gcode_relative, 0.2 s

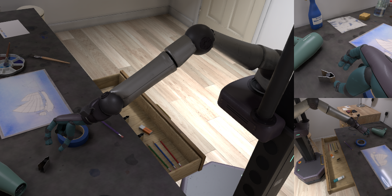R 243 791 835, -21 54 -82, 86 50 11, 32, tips 15 23 124, 23 70 125, 7 70 125, -10 40 66, -21 39 60. Camera -483 997 1628, 62 -48 -62, -54 -84 11

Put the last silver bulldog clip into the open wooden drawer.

G91 G1 X-1.5 Y4.4 Z-4.2 A0.0 B0.0 C0.8 S33.1
